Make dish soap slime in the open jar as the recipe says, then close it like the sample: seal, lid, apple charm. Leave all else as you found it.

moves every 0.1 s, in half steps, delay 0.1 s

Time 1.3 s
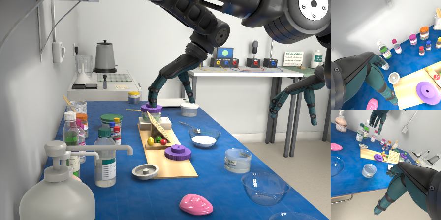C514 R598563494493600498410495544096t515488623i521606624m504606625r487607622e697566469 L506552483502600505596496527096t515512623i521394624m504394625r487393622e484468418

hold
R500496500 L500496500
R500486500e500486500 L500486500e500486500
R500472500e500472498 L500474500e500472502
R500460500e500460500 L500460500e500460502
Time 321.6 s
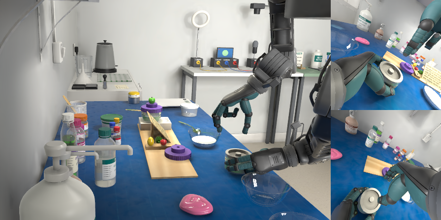C514 R549570493500600500401500514059t515510624i523584625m507584625r490540566e607528577 L560599490442546568576501565070t515494624i524409625m506409625r490457556e585528405

R442470528500438500500e425470585
R443480526500438500500
R443488526500438500500
R444498528498438500500
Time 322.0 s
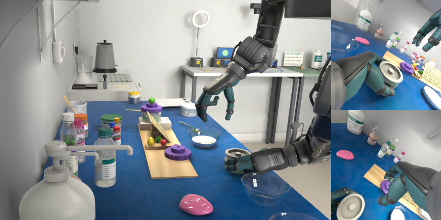C514 R538564498500600500403500474060t515509624i523584625m507584625r490540566e595523590 L560599490442546568576501565070t515494624i524409625m506409625r490457556e585528405

R444506528498436500500
R444518528500436500500
R442526528500438500500
R445536526499440498500
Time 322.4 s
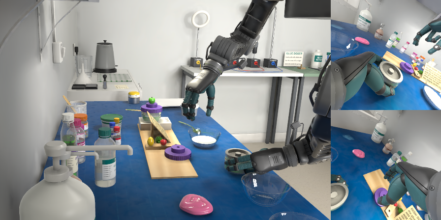C514 R525566504499600501430500429060t515509624i523584625m507584625r490540566e575508606 L560599490442545568576501565070t515494624i524409625m506409625r490457556e585528405

R447544525499444498500
R456556523498452500500
R467562517498464500500
R484560509500480500500
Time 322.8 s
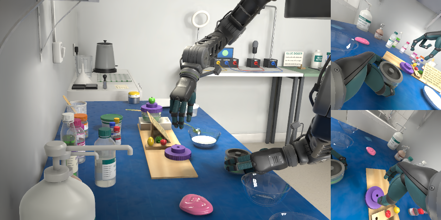C514 R516574508499600500458500409060t515509624i523584625m507584625r490540566e566502608 L560599490442545568576501565070t515494624i524409625m506409625r490457556e585528405

R496550501500492500500
R504532499
hold
hold
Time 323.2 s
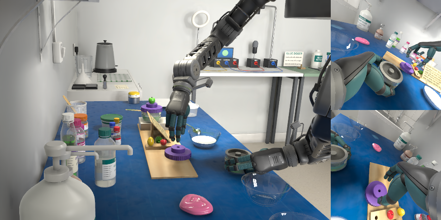C514 R514585509500600499467499406060t515509624i523584625m507584625r490540566e563504605 L560599490442546568576501565070t515494624i524409625m506409625r490457556e585528405

hold
hold
hold
hold
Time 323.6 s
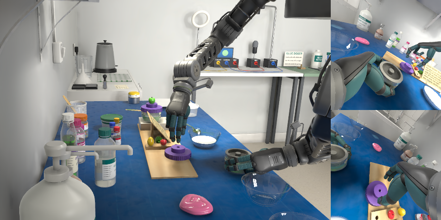C514 R514585509499600499467499406060t515509624i523584625m507584625r490540566e563504605 L560599490442546568576501565070t515494624i524409625m506409625r490457556e585528405

hold
hold
hold
hold
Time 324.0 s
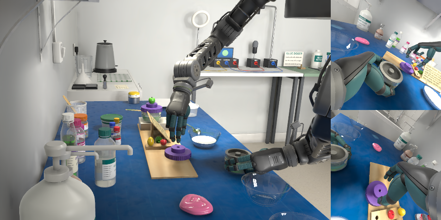C514 R514585509499600499467499406060t515509624i523584625m507584625r490540566e563504605 L560599490442546568576501565070t515494624i524409625m506409625r490457556e585528405

hold
hold
R498502500
R498516500
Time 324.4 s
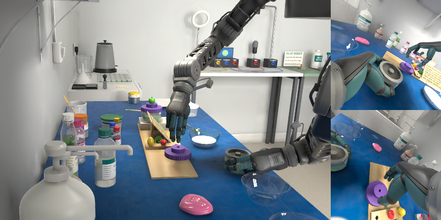C514 R514585509499600499467499406060t515509624i523584625m507584625r490540566e563504605 L560599490442546568576501565070t515494624i524409625m506409625r490457556e585528405

R499532498
R500538498
R500534498
R500524500
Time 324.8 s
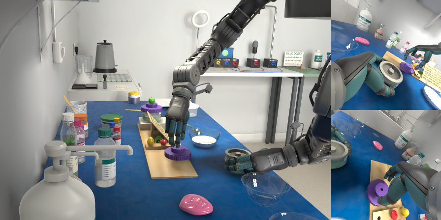C514 R513590509500600499467499406060t515509624i523584625m507584625r490540566e563506603 L560599490442546568576501565070t515494624i524409625m506409625r490457556e585528405

R500516500
hold
hold
R500500500
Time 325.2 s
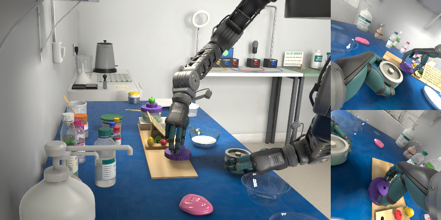C514 R513594508500600499467499406060t515509624i523584625m507584625r490540566e563507601 L560599490442546568576501565070t515494624i524409625m506408625r490457556e585528405

hold
hold
hold
hold
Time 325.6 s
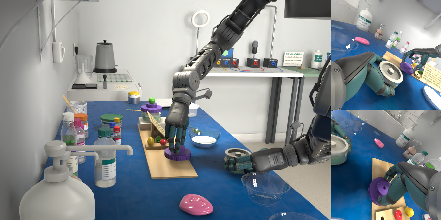C514 R513594508500600499467499406060t515509624i523584625m507584625r490540566e563507601 L560599490442546568576501565070t515494624i524409625m506409625r490457556e585528405

hold
hold
R500502500
R500506500
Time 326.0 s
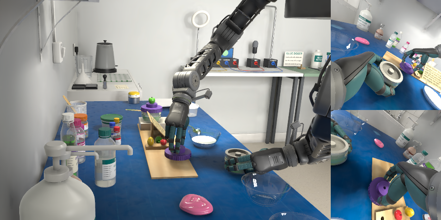C514 R513594508500600499467499406060t515509624i523584625m507584625r490540566e563508601 L560599490442546568576501565070t515494624i524409625m506409625r490457556e585528405

R502508500
R502508500
R500508500
R500508500
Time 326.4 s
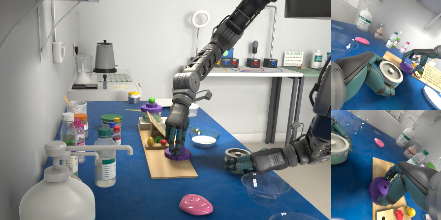C514 R514595508500600499467499406060t515509624i523584625m507584625r490540566e563508601 L560599490442546568576501565070t515494624i524409625m506409625r490457556e585528405

R500500500
Ri500501500
hold
hold
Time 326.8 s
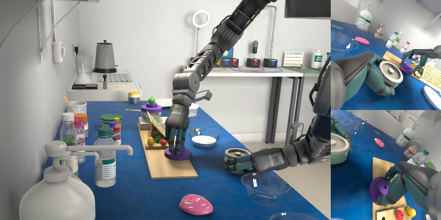C514 R514595508500600499467499406060t515509624i523584625m507584625r490540566e563508601 L560599490442546568576501565070t515494624i524409625m506408625r490457556e585528405

hold
hold
hold
hold
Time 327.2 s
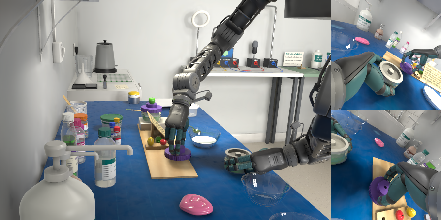C514 R514595508500600499467499406060t515509624i523584625m507584625r490540566e563508601 L560599490442546568576501565070t515494624i524409625m506409625r490457556e585528405

hold
Ri501500500
Rt500503500i501498500m500498500
Rt500505500i500495500m500495500
